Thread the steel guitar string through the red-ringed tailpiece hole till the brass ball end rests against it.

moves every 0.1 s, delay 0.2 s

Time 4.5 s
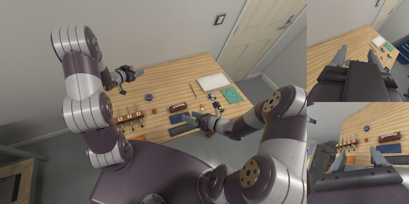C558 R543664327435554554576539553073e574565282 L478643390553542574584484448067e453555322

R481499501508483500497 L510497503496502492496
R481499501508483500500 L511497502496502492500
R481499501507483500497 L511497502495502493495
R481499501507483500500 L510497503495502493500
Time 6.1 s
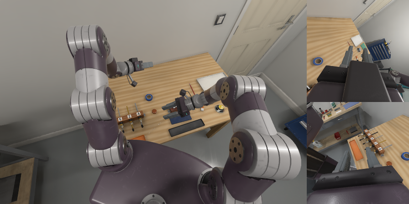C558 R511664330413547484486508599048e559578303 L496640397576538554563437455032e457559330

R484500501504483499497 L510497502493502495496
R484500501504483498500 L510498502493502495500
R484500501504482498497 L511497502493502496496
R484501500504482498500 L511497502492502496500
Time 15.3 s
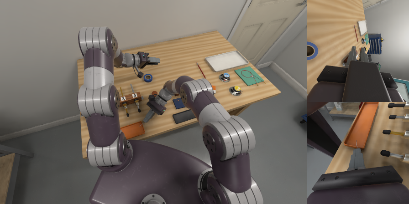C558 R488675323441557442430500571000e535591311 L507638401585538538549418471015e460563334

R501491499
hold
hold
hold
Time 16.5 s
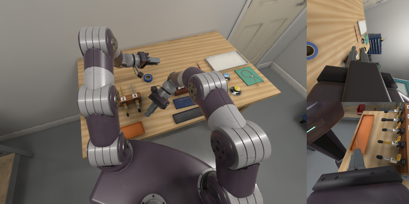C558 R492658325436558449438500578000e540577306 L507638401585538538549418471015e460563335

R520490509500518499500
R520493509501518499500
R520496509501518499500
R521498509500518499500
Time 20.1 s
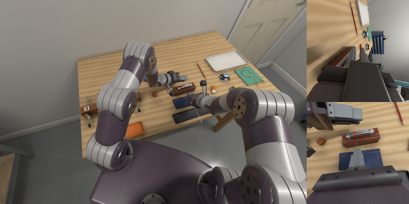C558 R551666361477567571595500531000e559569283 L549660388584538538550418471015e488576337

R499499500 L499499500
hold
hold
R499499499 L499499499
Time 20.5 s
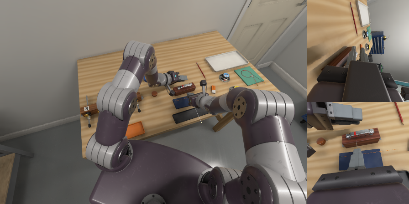C558 R551666361477567571595500531000e559569283 L548660388584538538550418471015e488576337

hold
hold
R499500502
R498501505
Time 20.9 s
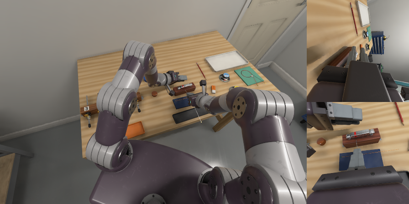C558 R551666361477567571595500531000e559569283 L548660388584538538550418471015e488576337

R497502506
R497502506
R498501504
hold
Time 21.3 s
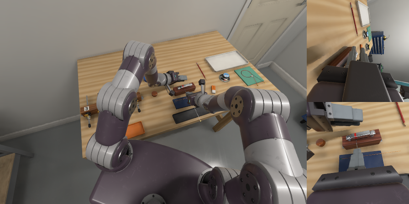C558 R550667364477567571595500531000e559570285 L548660388584538538550418471015e488576337

hold
hold
hold
R499498500
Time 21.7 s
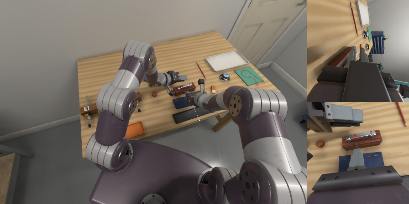C558 R550667364477567571595500531000e558571286 L548660388584538538550418471015e488576337

R499498501
R499498502
R498499503
R497499505
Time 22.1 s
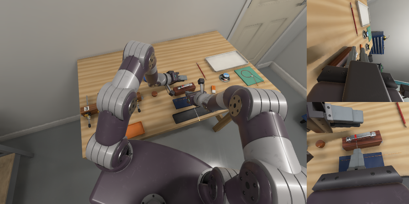C558 R550667365477567571595500531000e558571286 L548660388584538538550418471015e488576337

R497499507
R497499508
R497499509
R496499509
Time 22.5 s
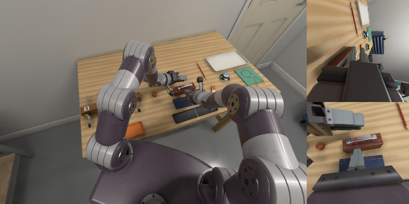C558 R549667368477567571595500531000e558571288 L548660388584538538550418471015e488576337

R496499509
R497499508
R497499506
hold
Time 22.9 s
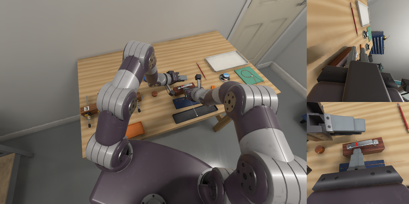C558 R547667372477567571595500531000e557572290 L548660388584538538550418471015e488576337

hold
hold
hold
hold
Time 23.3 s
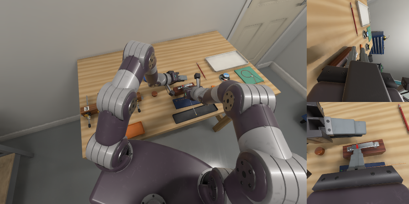C558 R547667373477567571595500531000e557573291 L548660388584538538550418471015e488576337

hold
R501499499
hold
hold
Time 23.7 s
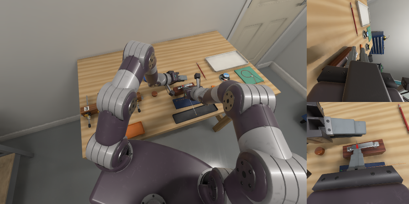C558 R547667373477567571595500531000e557573291 L548660388584538538550418471015e488576337

hold
hold
hold
hold
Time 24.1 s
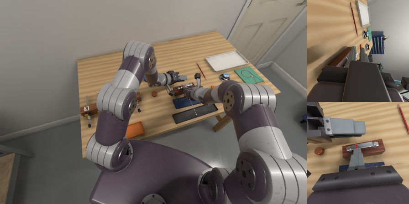C558 R547667373477567571595500531000e557573291 L548660388584538538550418471015e488576337

hold
hold
hold
hold
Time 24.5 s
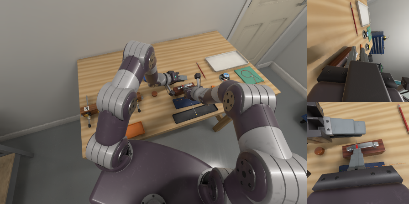C558 R547667373477567571595500531000e557573291 L548660388584538538550418471015e488576337

R499499499500500500518 L494498497
L487496495
L478493491
L471492489
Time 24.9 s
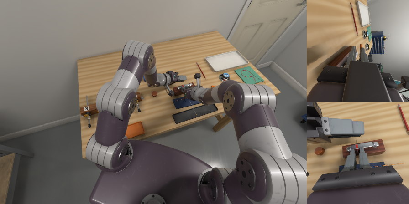C558 R547667373477567571595500531018e557573291 L544659387584538538550418471015e486575337

L467491488
R500498499 L466491488
R500494499 L466491487
R500488499 L468492488
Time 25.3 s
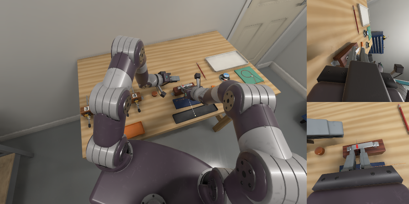C558 R547667373477567571595500531018e557573291 L533656383584538538550418471015e478569335

R499484501 L475493491
R498484505 L483495493
R495490515498500499500e499495501 L492498496e494497503
R493497522497499499500 L498499499
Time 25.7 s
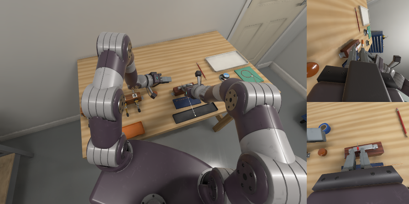C558 R547661375477567571595500531018e557569290 L522653379584538538550418471015e470566334

R493502523497499499500
R494507518498500499500
R496508511
R498508504500500500500
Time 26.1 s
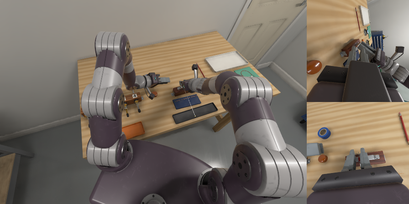C558 R544663383477570567595500532018e555572296 L521654378585538538549418471015e470566334

R499508500e500503510 Le500501499
R500505500
R500503500
hold
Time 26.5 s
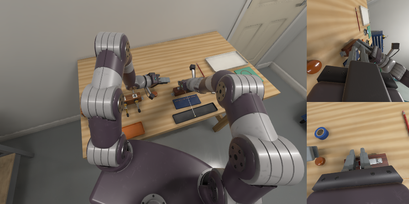C558 R543667385477571567595500532018e555574300 L521654379585538538549418471015e470567334

hold
R500498498500500500482
hold
hold
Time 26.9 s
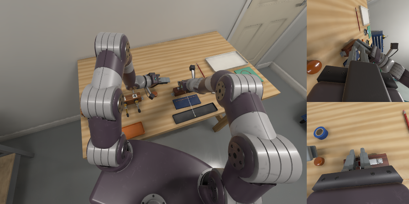C558 R543667385477571567595500532007e555574300 L521654379585538538549418471015e470567334

hold
hold
hold
hold
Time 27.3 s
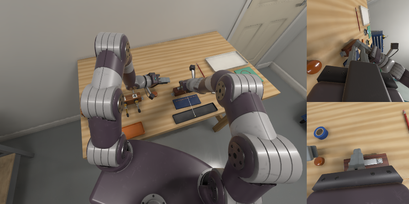C558 R543667385477571567595500532000e555574300 L521654379585538538549418471015e470567334

R498499506501500500500
R496498514
R493498525502500500500
R492498533502500501500
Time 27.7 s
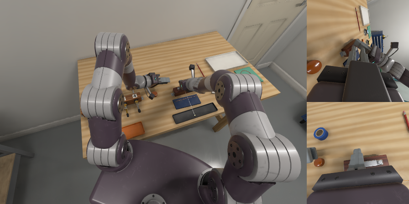C558 R542667388477570567595500532000e554575302 L521654379585538538549418471015e470567335

R492501538503500501500
R492504539503500501500
R493509538503500501500
R494512537503501501500
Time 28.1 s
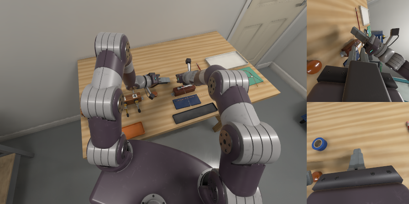C558 R539668404476568569595500532000e553582312 L521654378585538538550418471015e470567334

R495514536503501501500
R495513535503500501500
R496510530
R497506523503500500500
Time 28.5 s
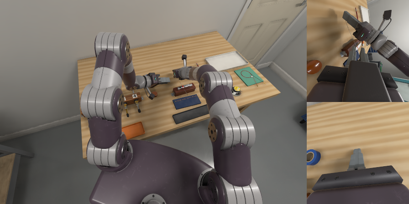C558 R536674419475566571595500532000e552595321 L521654378585538538550418471015e470566334

R498502515
R498500509
hold
hold
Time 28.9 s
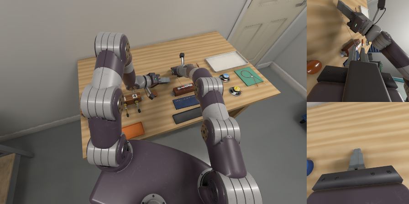C558 R535677427475565572595500532000e551605324 L521654378585538538549418471015e470566334

hold
hold
hold
hold
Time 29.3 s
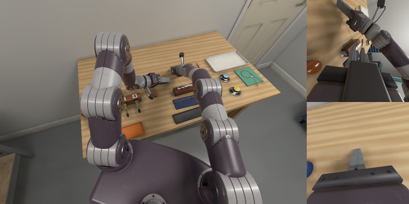C558 R535677427476564573595500532000e551605324 L521654378585538538549418471015e470567334

hold
hold
R500499500
R499499502
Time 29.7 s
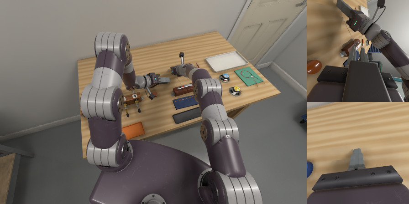C558 R535677427476564573595500532000e551605324 L521654378585538538549418471015e470567334

R498499503
R499498503
R499499502
R499498502
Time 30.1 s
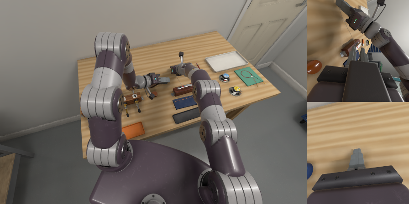C558 R534677429476564572595500532000e551608324 L521654378585538538549418471015e470567334

hold
hold
R501499498
hold
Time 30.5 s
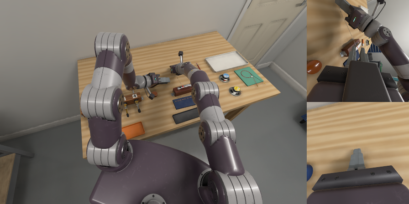C558 R534677430476564572595500532000e550610324 L521654378585538538549418471015e470567334

hold
hold
R500499498500500500540
R500499498500500500540
R500499498501500501540
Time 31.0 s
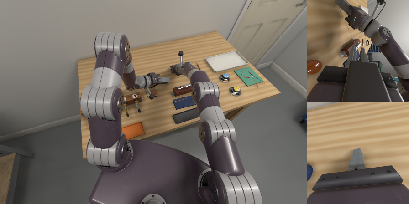C558 R534677430476564572595500532000e550610324 L521654378585538538549418471015e470567334

R501498498501500501531
hold
hold
R500499498
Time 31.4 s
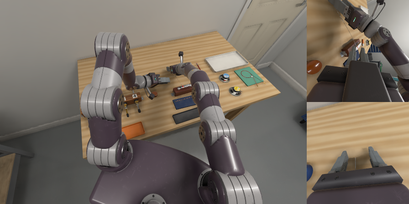C558 R534677430475564573595500532070e551610324 L521654378585538538549418471015e470567334

hold
hold
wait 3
R501498497
hold
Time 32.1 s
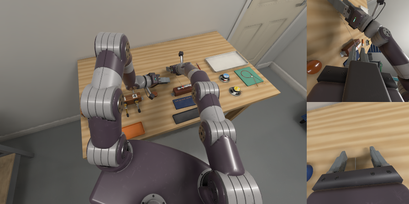C558 R534677430475564573595500532070e551610324 L521654378585538538549418471015e470567334

hold
hold
R501493498 L499496497501500500503
R501485497 L497492495501500500509
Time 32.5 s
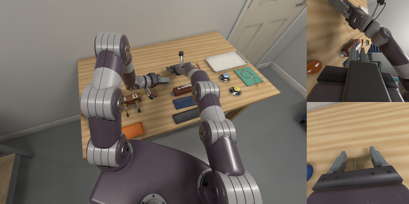C558 R534676429475564573595500532070e551609324 L521654378585538538549418471015e470567334

R500473497 L494485492
R501463495 L492480490500500500508
R503457489 L491477489
R506456482 L490476488500500500508
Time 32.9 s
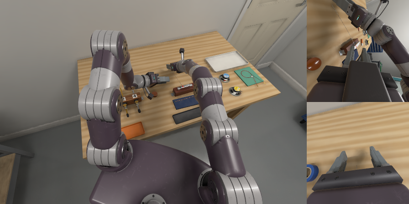C558 R534664429475564573595500532070e551600323 L518648375585538538549418471032e468562330

R508458476 L491476488
R509460473 L492477489
R508471478 L494483492500501500500
R506481485 L496489495
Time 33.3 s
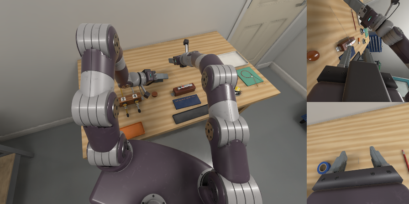C558 R537649421475563573595500532070e552579317 L514639372584538538550418471040e465553323

R504492492
L500498499500500500503
hold
hold
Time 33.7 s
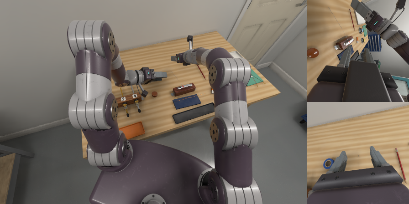C558 R538644418475564573595500532070e553573314 L513637371585538538550418471043e464551320

R500499497
hold
hold
hold
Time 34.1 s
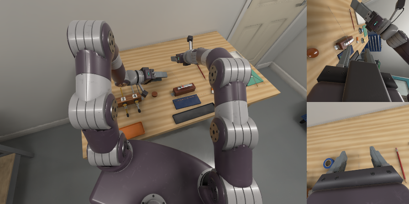C558 R538644417475564573595500532070e553573314 L513637370585538538550418471043e464551320

hold
hold
R500499499 L501499498
hold
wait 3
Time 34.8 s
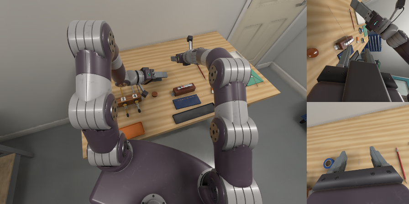C558 R538644418475564573595500532070e553573314 L513637370585538538550418471043e464551320

hold
hold
hold
hold
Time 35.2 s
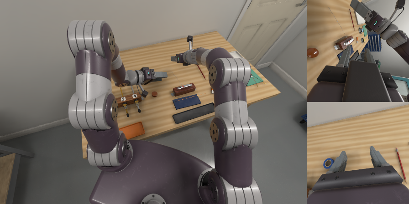C558 R538644418475564573595500532070e553573314 L513637370585538538550418471043e464551320

hold
hold
hold
hold
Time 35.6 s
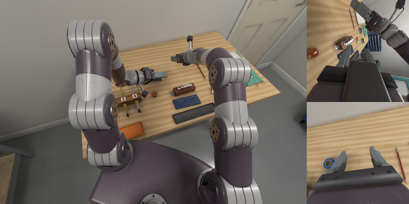C558 R538644418475564573595500532070e553573314 L513637370585538538550418471043e464551320

done
